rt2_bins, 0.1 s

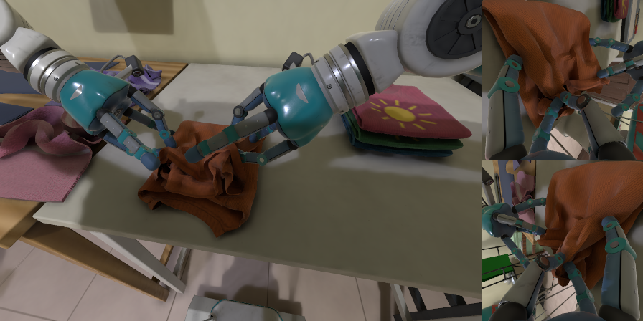R 344 52 80, -3 77 -64, -58 -54 -61, 0, tips 0 -3 123, 75 0 122, 0 10 123, -75 0 122. L 347 157 62, -3 -76 -65, 55 -56 62, 0, tips 0 4 124, 76 0 122, 0 -9 124, -83 0 119. Base. Head 9 46. Camera 157 12 243, 69 10 -72, 15 -99 0

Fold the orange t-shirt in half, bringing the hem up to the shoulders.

0 127 129 126 128 127 130 255 128 128 128 128 128 128 128 128 128 128 128 128 127 130 128 128 127 127 255 128 128 128 128 128 128 128 128 128 128 128 128 128 128 128 128 128
